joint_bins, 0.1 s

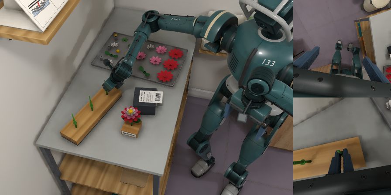R joints 61 71 -77 96 46 -85 -75, 458 -525 102, 14 -55 -83, -97 -26 1, 7. L joints 112 38 -77 104 -66 110 -108, 390 147 400, 0 0 -100, 0 -100 0, 110. Torso joints 422. Base. Camera 997 346 1197, -44 -47 -76, -73 68 0

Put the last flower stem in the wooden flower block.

128 128 128 128 128 128 128 60 128 128 128 128 128 128 128 255 128 128 128 128
